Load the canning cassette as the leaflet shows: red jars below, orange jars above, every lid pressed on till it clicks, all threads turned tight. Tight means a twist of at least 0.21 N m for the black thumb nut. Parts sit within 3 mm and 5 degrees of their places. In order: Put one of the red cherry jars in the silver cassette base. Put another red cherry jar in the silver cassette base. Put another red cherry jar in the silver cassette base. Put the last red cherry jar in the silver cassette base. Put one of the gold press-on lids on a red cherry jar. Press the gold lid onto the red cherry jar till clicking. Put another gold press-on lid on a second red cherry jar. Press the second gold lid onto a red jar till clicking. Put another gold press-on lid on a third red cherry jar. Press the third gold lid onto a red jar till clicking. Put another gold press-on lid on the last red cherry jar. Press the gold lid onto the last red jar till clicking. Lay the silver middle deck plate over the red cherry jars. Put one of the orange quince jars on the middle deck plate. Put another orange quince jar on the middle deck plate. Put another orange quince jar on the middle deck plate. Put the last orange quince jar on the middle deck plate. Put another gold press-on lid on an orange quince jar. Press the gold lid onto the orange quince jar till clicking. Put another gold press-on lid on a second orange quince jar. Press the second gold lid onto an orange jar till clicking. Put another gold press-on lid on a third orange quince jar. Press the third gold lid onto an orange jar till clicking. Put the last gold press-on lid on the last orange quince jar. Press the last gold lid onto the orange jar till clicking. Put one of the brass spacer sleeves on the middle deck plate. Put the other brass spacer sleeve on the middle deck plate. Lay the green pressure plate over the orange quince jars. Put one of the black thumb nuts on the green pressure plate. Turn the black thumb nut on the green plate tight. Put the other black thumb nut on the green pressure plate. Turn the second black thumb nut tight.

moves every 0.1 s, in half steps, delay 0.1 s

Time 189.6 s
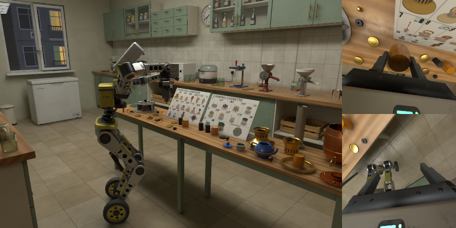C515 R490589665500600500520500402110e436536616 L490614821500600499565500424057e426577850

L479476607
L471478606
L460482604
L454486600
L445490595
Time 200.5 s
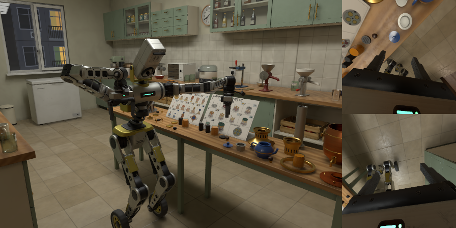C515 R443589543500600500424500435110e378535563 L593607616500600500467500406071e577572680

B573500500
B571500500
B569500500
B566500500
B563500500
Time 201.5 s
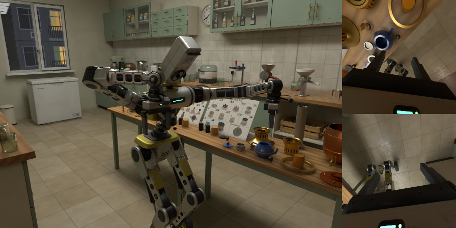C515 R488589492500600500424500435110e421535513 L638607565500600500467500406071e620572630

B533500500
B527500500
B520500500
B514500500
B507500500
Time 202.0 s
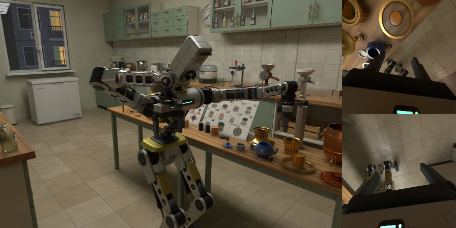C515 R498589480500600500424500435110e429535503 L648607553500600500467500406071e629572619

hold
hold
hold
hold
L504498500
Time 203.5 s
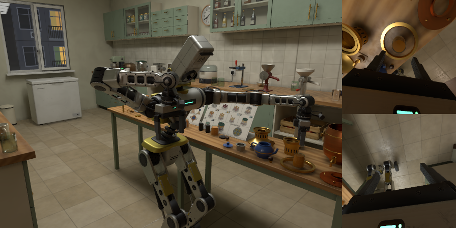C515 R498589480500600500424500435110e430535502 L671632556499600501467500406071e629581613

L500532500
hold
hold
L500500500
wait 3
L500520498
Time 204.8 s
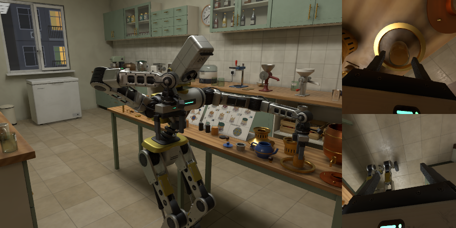C515 R498589480500600500424500435110e430535502 L671650555500600500467500406071e628588612

L500518500
hold
hold
L500500500498500500460
L500500500498500500460
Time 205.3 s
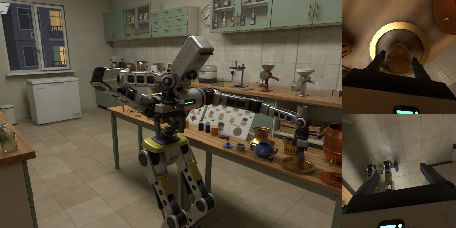C515 R498589480500600500424500435110e430535502 L671653555500600500467500406071e627589612

L500500500500500500460
L500500500500500500490
L500500500500500500490
L500500500500500500490
hold
hold
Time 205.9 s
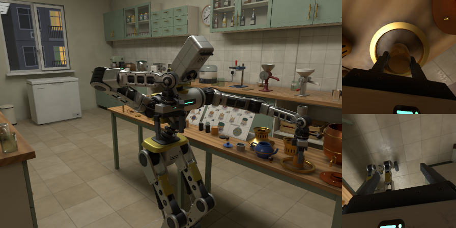C515 R498589480500600500424500435110e430535502 L671653555500600500467500406057e627589612

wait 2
L500474500
L500444500
L499414506
L496398517
L490398535500498500500
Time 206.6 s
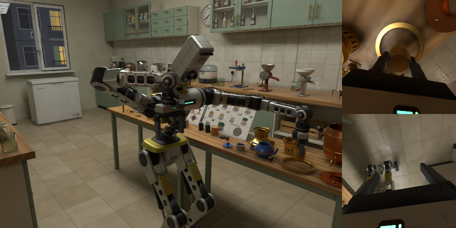C515 R498589480500600500424500435110e430535502 L671637557500600500467500406057e629583616

L482408555
L477426575500498500500
L473440590
L470450598500496502500
L470454598500496502500
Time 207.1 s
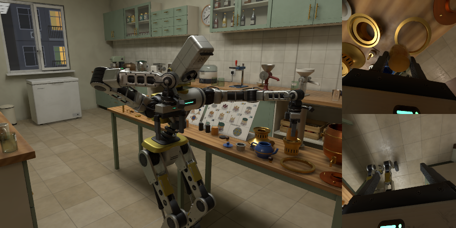C515 R498589480500600500424500435110e430535502 L665619577501600499469500405057e628577638

L470456598
L470456598500498502500
L470456600500496502500
L470456600
L470456598500496500500
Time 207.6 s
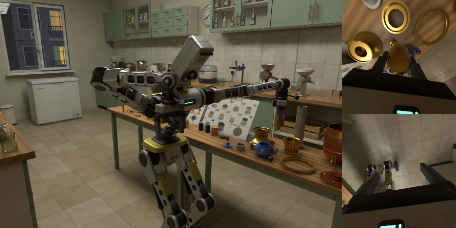C515 R498589480500600500424500435110e430535502 L657607604500600499472499404057e619574661

L470456598
L470456598
L470458600500498502500
L472458598500496502500e442484553
L473458594e440470550
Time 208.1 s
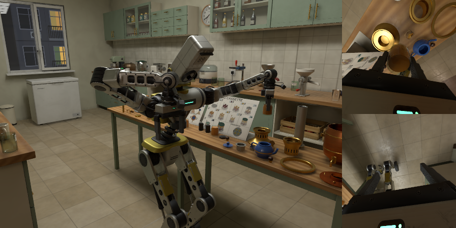C515 R498589480500600500424500435110e430535502 L649596630500600499474499403057e605572678

L477464575502498500500e448468539
L482474553e463478525
L491486527e479486513
hold
hold
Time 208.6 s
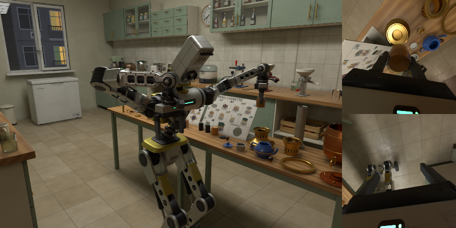C515 R498589480500600500424500435110e430535502 L646590642500600500475500403057e596567684

hold
B498500500
B493500500
B485500500
B477500500
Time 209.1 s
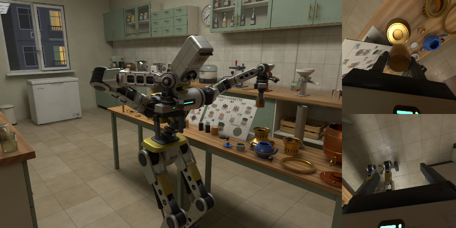C515 R497589482500600500424500435110e428535504 L644591644500600500475500403057e594567686

B470500500
B463500499
B456500499
B450500499
B445500500
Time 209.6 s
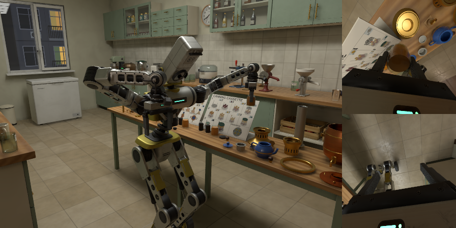C515 R483589497500600500424500435110e414535520 L630591660500600500475500403057e581567702

B440500500
B436500499
B432500499
B430500499
B428500499
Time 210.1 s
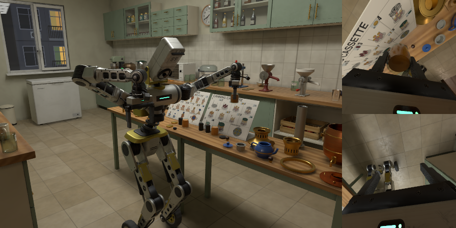C515 R460589524500600500424500435110e391535547 L608591686500600500475500403057e558567728

B427500499
B427500499
B428500500
B430500500
B433500499
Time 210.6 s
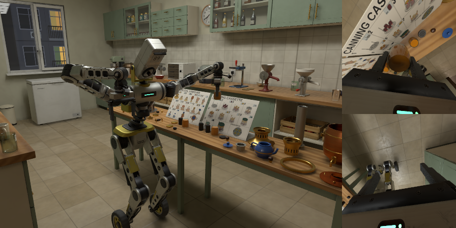C515 R434589553500600500424500435110e366535577 L583591715500600500475500403057e533567757

B436500499
B440500499
B445500499
B450500499
B456500500
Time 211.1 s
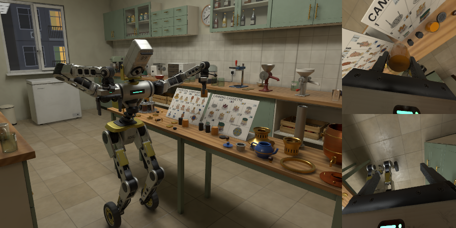C515 R414589577500600500424500435110e345535601 L563591738500600500474500403057e514567781

B463500500
B470500500
B477500500
B485500500
B493500500
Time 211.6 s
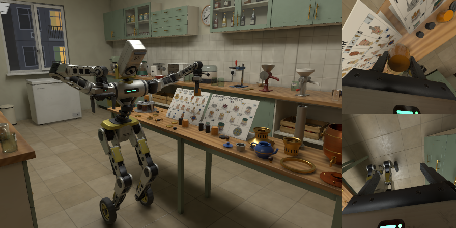C515 R404589589500600500424500435110e336535612 L553590750500600500474500403057e504567792

B498500503
B500500511
B500500522
L500498502 B500500534
R502500500 L500498502 B500500544
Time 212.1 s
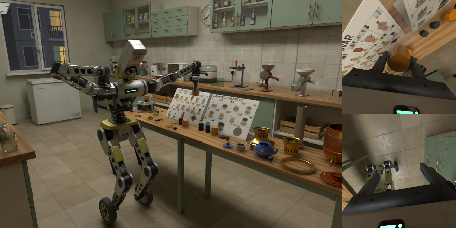C515 R411589589500600500428500431110e341535608 L550591758500600500480500402057e498567798

L498498502 B500500552
L498498502500498500500 B500500560
B500500567
B500500573
B500500577
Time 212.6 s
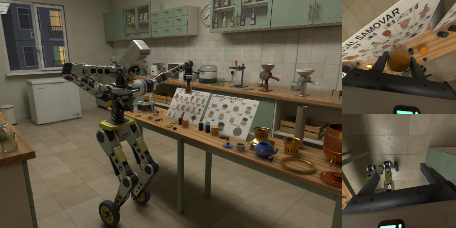C515 R438589592500600500445500416110e365535595 L534590789500600500504500400057e474567815

R500500500 L498498502 B500500580
B500500581
B500500580
R500500500 B500500578
B500500576
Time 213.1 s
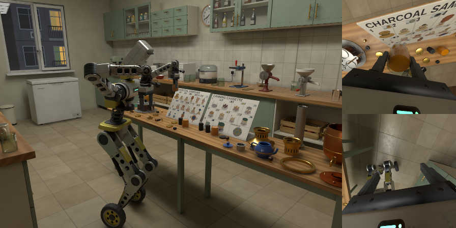C515 R470589604500600500472500404110e400535586 L504590821500600500533500406057e439567829

B500500571
B500500565
L502498498 B500500557
B500500549
B500500540
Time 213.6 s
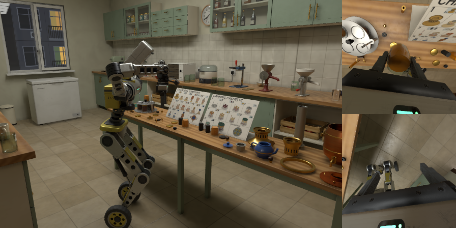C515 R491589621500600500495500400110e428535587 L475590839500600500554500416057e410567832

B500500530
R498500498 L502498498 B500500519
hold
L502498498500502500500
R500500498
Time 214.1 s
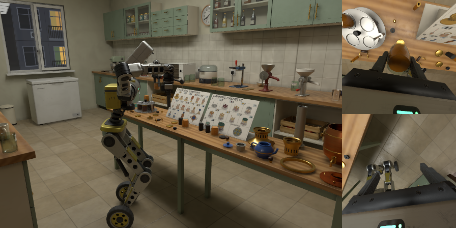C515 R496589625500600500501500400110e435535588 L467590843500600500558500419057e402567832

hold
hold
L501498522e502494500
L502500546e506482499
L498508571e506470497
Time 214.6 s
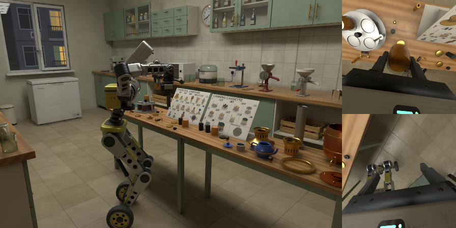C515 R496589625500600500501500400110e434535587 L467591847500600500558500419057e403565832

L492514586500500500500e501464494
L483524591e501458492
L472532588e499458490
L463540581
L455548574
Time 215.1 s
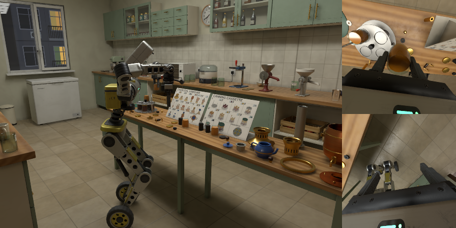C515 R496589625500600500501500400110e434535587 L462598870500600499558499419057e403557830

L449554565
L448552557
L459542541
L469532526
L483516512
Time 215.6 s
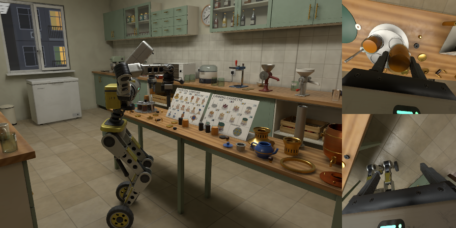C515 R496589625500600500501500400110e434535587 L451611883500600499558499419057e402559830

hold
hold
hold
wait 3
L496520498
L494544499
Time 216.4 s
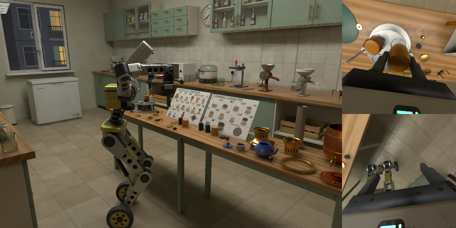C515 R496589625500600500501500400110e434535588 L450612883500600500558500419057e401559830

L496562500
L498568500
L500556498
L500538498
L500526500
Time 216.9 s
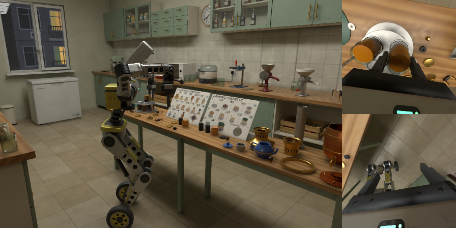C515 R496589625500600500501500400110e434535588 L449627883500600499558499419057e401561830

L500522500502500500511
L500512500
hold
hold
hold
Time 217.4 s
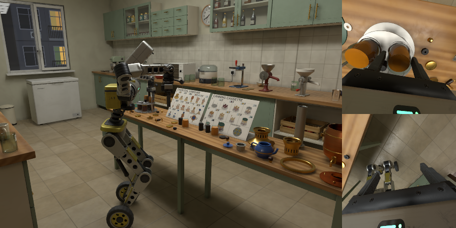C515 R496589625500600500501500400110e434535587 L449631883500600500558500419068e402562830

hold
L500474500
L500444500e494496499
L500416498
L503404492500500500503
L518418466
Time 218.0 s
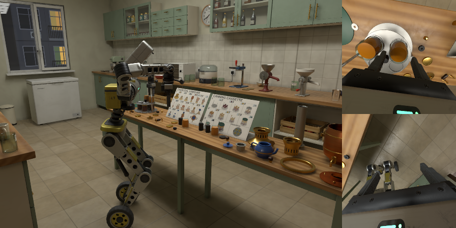C515 R496589625500600500501500400110e434535587 L449615883500600501558500419071e400559829

L537444437
L548474416
L553494405e491494495
L555504403498500500500e496502498
L555506403
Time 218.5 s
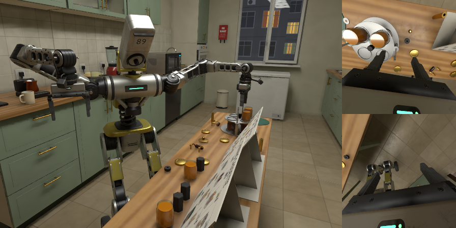C517 R409568458500600500410500457110e349515497 L608587589501600501451501413071e550535633

L434508407
L434508407
L435508409
L435510409
L435512409e539530464
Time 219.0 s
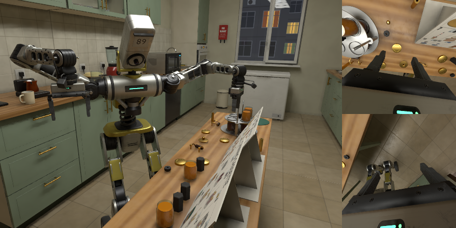C517 R409568458500600500410500457110e349514497 L590590565500600500451501413071e555537628

L435512409e546544456
L435514409e550550445
L435518409
L434522411
L436522412
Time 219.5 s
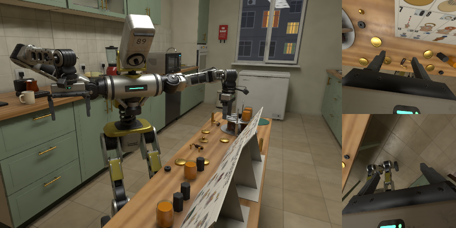C517 R409568458500600500410500457110e349514497 L573594541500600500451500413071e568551612

L436522412
L437524410
L436526412500498500500e514556393
L436528412e508526399
L436528412e501506399
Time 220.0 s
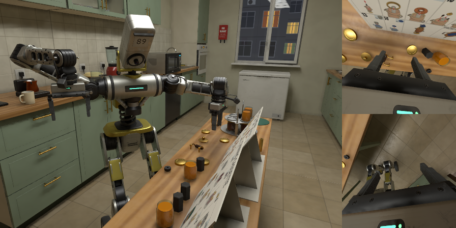C517 R409568458500600500410500457110e349514497 L556601517500600501452501412071e574567583

L436530412e496502404
L438532414e487508405
L438534414e479516405
L438534414
L438534414
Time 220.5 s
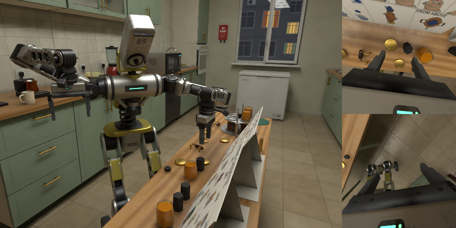C517 R409569458500600500410500457110e349515497 L539609494500600501452501412071e569570557

L438532414
L441532417
L452526434
L467518453
L483510475
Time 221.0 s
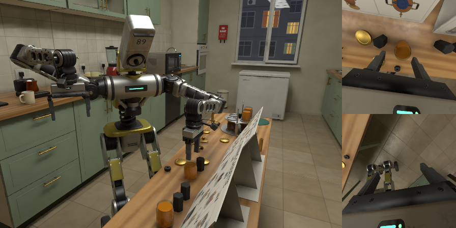C517 R409568457500600500410500457110e349515497 L525616475500600501452501412071e558574537

hold
hold
hold
hold
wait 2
L502518501
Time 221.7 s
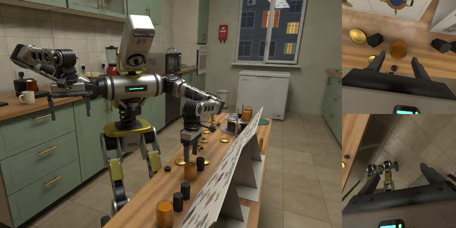C517 R409568458500600500410500457110e349515497 L524617474500600500452500412071e558574537

L503540503
L503556503
L502560501
L500552500
L498538499
